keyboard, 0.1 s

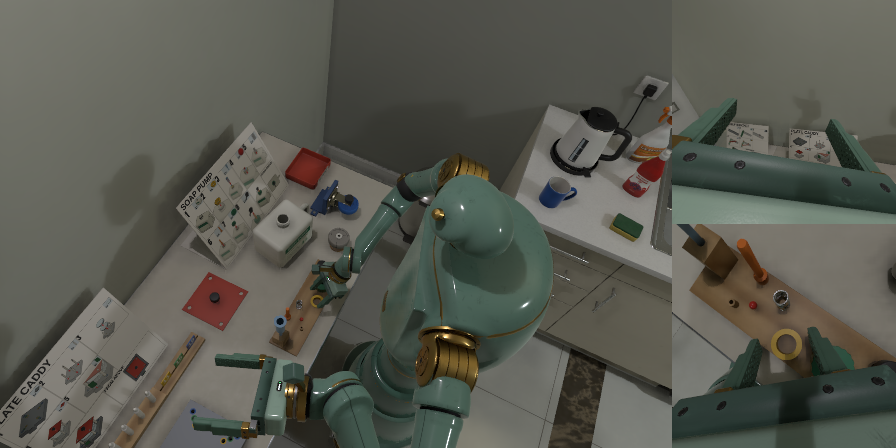R 53 1517 692, -46 87 -18, -36 1 93, 57. L -133 830 211, -99 7 8, 10 39 92, 110. Base. Camera 1578, 6 84 54, 100 -7 0

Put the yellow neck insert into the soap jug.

R> f4 q1
